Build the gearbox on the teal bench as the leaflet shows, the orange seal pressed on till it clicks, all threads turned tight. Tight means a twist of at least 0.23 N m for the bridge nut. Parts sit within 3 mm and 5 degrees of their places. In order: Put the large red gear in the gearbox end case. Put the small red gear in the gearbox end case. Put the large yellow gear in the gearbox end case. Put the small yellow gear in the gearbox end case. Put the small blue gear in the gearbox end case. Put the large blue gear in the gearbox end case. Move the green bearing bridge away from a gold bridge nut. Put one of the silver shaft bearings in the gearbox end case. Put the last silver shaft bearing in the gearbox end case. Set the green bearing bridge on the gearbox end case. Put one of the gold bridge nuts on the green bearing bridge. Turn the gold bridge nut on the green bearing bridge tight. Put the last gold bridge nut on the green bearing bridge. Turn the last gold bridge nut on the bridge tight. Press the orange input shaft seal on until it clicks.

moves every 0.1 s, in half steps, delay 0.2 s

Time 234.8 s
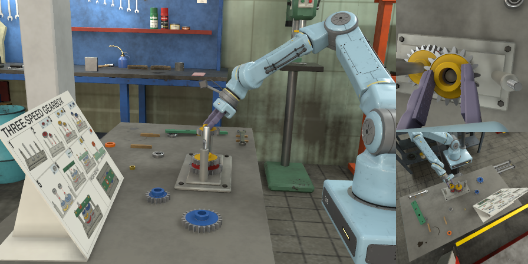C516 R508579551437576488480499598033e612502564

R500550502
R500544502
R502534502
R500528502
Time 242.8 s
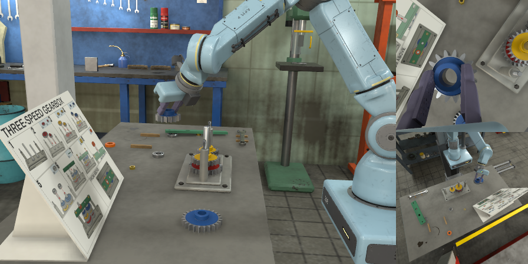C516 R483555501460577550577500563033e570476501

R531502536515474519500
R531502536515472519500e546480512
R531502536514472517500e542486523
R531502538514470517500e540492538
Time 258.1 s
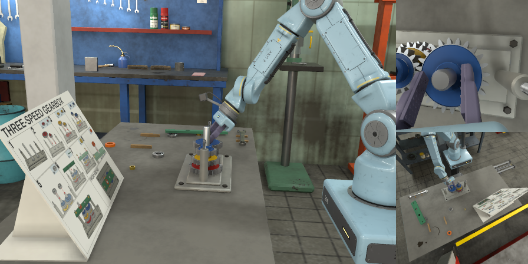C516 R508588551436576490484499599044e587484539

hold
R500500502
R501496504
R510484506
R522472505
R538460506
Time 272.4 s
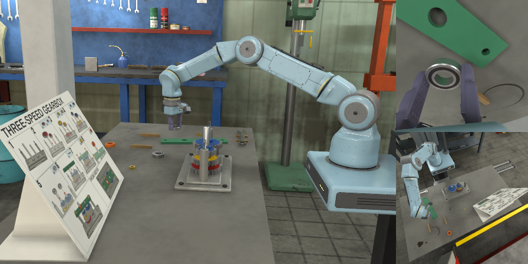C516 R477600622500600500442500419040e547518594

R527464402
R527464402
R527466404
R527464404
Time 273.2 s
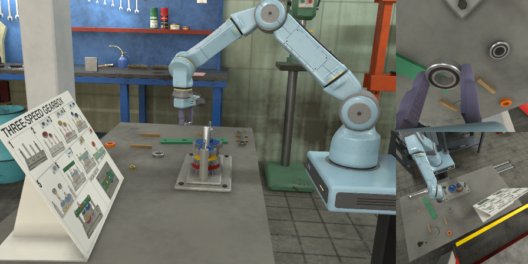C516 R489584580500600500442500418040e558491571

R527462404
R527464404
R527464404
R526466406
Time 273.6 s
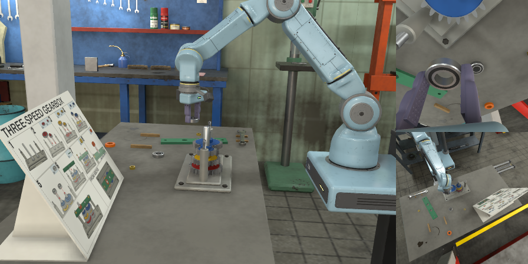C516 R494576559500600500442500418040e564483561

R526468408
R525474412
R519486430
R513496448
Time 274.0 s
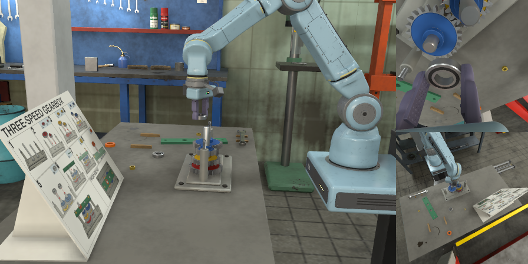C516 R500569538500600500442500418040e570477551

R508502472
hold
R500500500
hold
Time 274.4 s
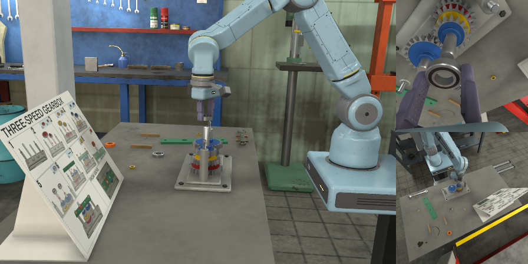C516 R503567526500600500442500418040e572476546

hold
R502512500
R503524497
R503526495
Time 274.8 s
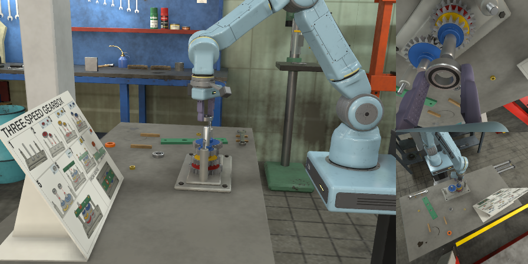C516 R503567526500600500442500418040e572476546

R503522497
R502518500
R500516500
R500520502
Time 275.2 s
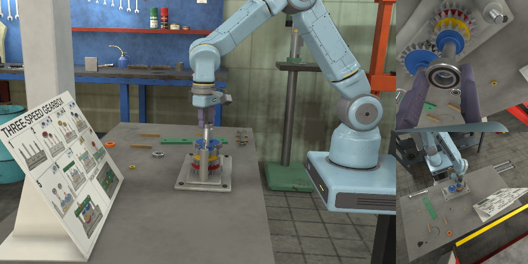C516 R504573525500600500442499418040e570477546

R500526502
R500522502500500500500
hold
R500510500
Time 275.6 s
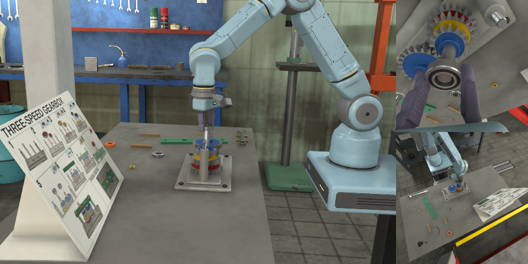C516 R504575525500600500442500418038e569478545

hold
R500510500500500500490
R500506500
R500500500498500500510
R500500500498500500509
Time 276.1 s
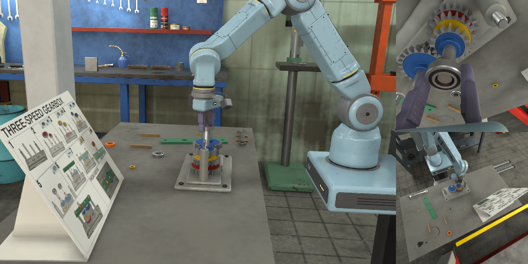C516 R504575525500600501442500418038e568478545

hold
hold
R500498500
R500486500
R500472500500500500485
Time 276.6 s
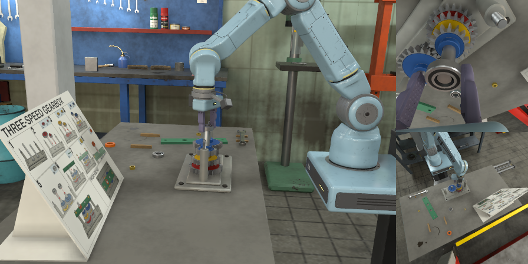C516 R504575525499600500442500418047e569478545

R505476505
R509492512
R509496512500500500490
R507498511502500498492
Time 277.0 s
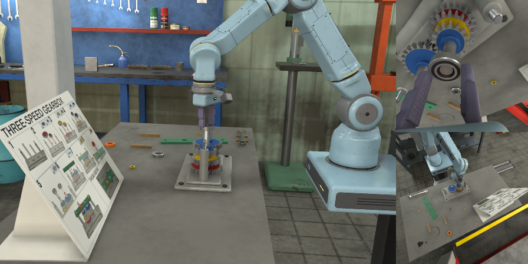C516 R504571525499600500443499418039e571477545

hold
hold
R500508500
R500520500e491508506
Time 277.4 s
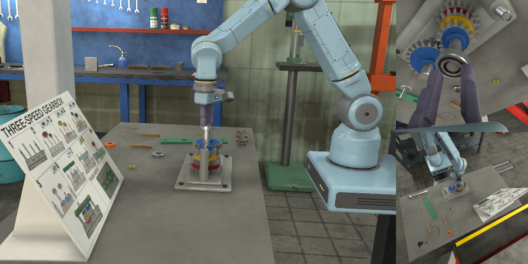C516 R505571527500600500443500418024e571476546

R500530502
R501536504
R502542502
R503546503
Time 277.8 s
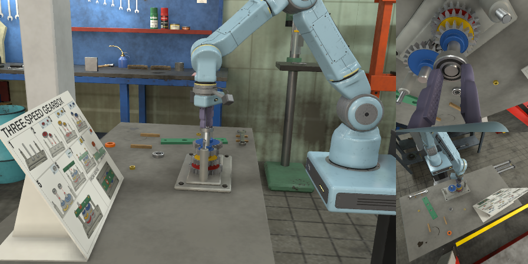C516 R505573527500600500443500418024e570477547

R503546503
R501544504
R501544504
R503544503
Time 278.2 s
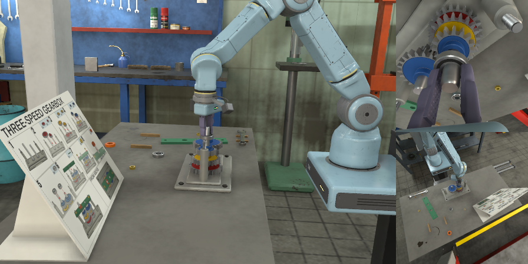C516 R505579527500600500443500418024e567479546

R503540503
hold
hold
R501512504
